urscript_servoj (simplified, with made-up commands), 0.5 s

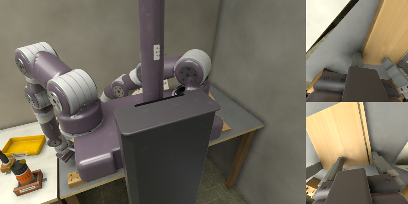R joints -43 104 11 30 12 22 3, 428 177 829, 11 21 -97, 49 -86 -13, 92. L joints 32 70 70 32 66 16 -59, 345 300 818, 15 -21 -97, 61 -75 26, 0. Torso joints 963. Base. Camera -436 146 1659, 77 -29 -57, -37 -93 -2
right: servoj([-0.7488, 1.8119, 0.1943, 0.5300, 0.2136, 0.3801, 0.0578])
right: rq_move(5)
left: servoj([0.5611, 1.2137, 1.2268, 0.5657, 1.1559, 0.2870, -1.0228])
left: rq_move(255)
set_torso([0.963])
set_base([0.000, 0.000, 0.0000])

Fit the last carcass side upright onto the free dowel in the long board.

right: servoj([-0.7514, 1.7340, 0.2623, 0.5709, 0.2996, 0.3488, -0.0160])
right: rq_move(10)
left: servoj([0.5533, 1.1645, 1.2821, 0.5598, 1.1836, 0.2975, -1.0388])
set_base([0.000, 0.000, 0.0001])
